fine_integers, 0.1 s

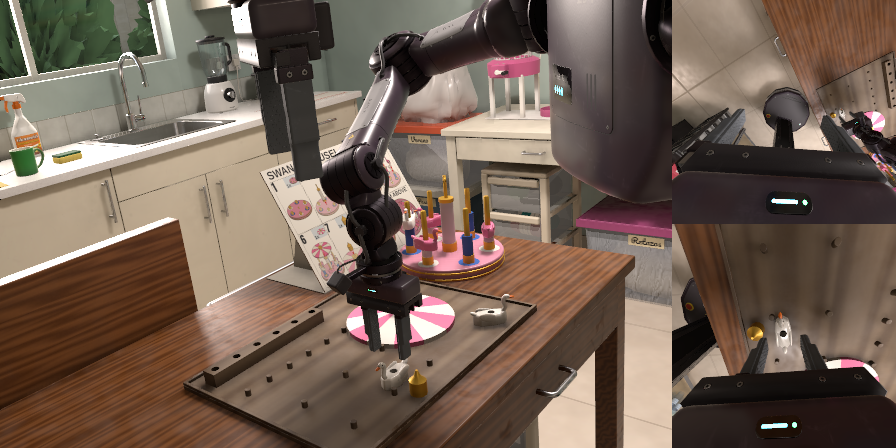R 352 -215 75, -1 -1 -100, 72 -69 0, 46. L 444 160 478, 0 0 -100, 21 -98 0, 110. Base. Camera 424 702 586, -1 -95 -31, -99 6 -13
35199,-21469,7456,28843,12377,-116,4626,44401,15991,47780,-31211,-3288,36,11000,0,0,0

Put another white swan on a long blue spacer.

35151,-21447,5288,28791,12503,10,3626,44400,15975,47785,-31210,-3289,36,11000,7,-2,2
